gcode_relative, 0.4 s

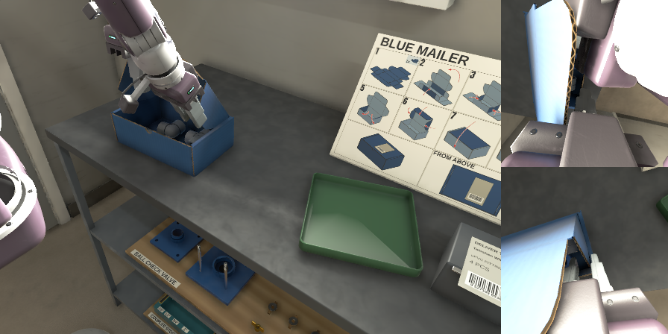R 475 -99 137, 46 2 -89, -2 -100 -3, 26. L 436 4 190, 0 0 -100, -100 -8 0, 0. Base. Camera 27 -558 505, 65 45 -62, 59 -80 4

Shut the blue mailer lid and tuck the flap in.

T1 G91 G1 X-32.3 Y-8.9 Z-9.1 A-1.6 B13.3 C3.5 S66.2
T2 G91 G1 X0.3 Y-0.1 Z-0.1
